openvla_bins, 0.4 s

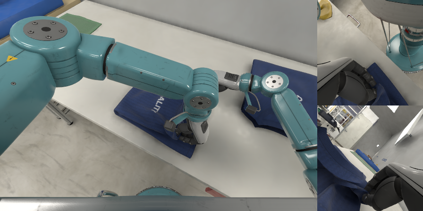R 172 -67 595, -45 25 86, -75 -63 -21, 2, tips 15 40 123, 21 56 124, 4 57 125. L 70 94 490, -45 25 85, -75 -62 -21, 2, tips 16 -39 123, 21 -57 124, 4 -57 124. Base. Head 0 57. Camera 1329, 0 -54 -84

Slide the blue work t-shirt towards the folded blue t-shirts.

133 135 133 130 125 130 0 128 128 128 128 128 128 128 128 128 134 135 133 130 126 129 1 128 128 128 128 128 128 128 128 128 128 128 128 128 128
